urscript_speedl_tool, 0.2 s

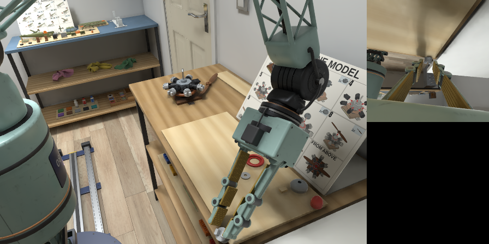R 46 504 393, -51 73 -45, 55 -13 -83, 36. Camera 1353, -5 53 84, 100 9 0

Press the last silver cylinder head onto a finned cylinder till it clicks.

speedl(in_tool([0.014, -0.001, 0.054, 0.00, 0.00, 0.00]), a=5)
rq_move(203)
